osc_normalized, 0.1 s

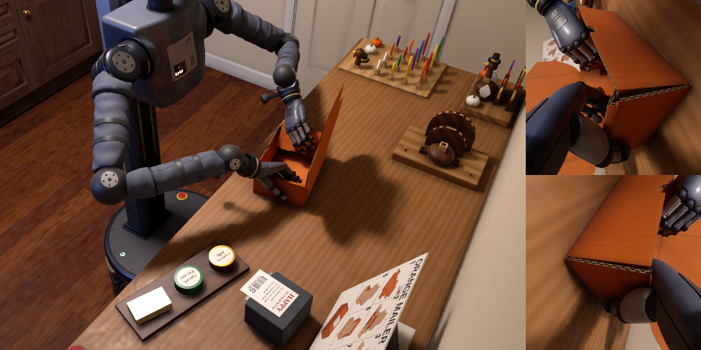R 557 -121 30, 71 -2 -70, -3 100 -6, 8, tips 15 44 124, 21 67 124, 4 65 125, -12 66 122, -27 89 109. L 518 99 58, 69 15 -71, -19 98 2, 51, tips 15 -14 125, 21 -85 126, 4 -76 125, -12 -77 122, -27 -80 109. Base. Camera 999 -1115 1118, -34 65 -68, 86 51 6

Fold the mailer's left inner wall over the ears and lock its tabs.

[0.000, 0.000, 0.000, 0.000, 0.000, 0.000, 1.00, 0.000, 0.000, 0.000, 0.000, 0.000, 0.000, 0.000, 0.000, 0.000, 0.000, 0.000, 0.000, 0.000, 0.000, 0.000, 0.004, 0.007, -0.008, 0.008, -0.009, 0.000, 0.04, 0.000, -0.007, 0.000, 0.000, 0.000, 0.000, 0.000, 0.009, 0.000, 0.000, 0.009, 0.000, 0.000, 0.007, 0.000, 0.000, 0.000, 0.000]
